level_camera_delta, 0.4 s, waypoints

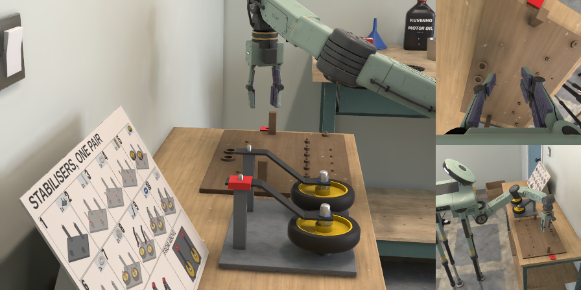R 116 411 1680, 0 100 -1, 96 0 27, 49. Base. Camera 551, 0 30 95, 100 0 0

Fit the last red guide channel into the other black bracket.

R521530645501534500500 B500500500
